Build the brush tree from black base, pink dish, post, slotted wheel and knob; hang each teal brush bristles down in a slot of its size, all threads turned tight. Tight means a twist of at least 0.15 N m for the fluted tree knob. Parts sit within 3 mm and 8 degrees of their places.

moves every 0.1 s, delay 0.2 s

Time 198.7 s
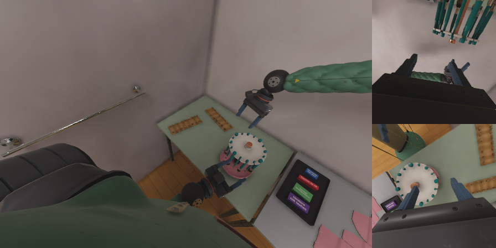C549 R573619360469594485456500590080e670515286 L556633304589500545455500589080e414669202

hold
hold
hold
hold
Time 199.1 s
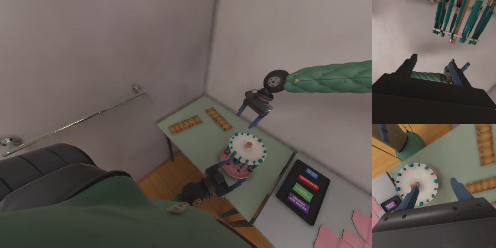C549 R573619360469594485456500590080e670515286 L556633304589500545455500589080e414669202

done
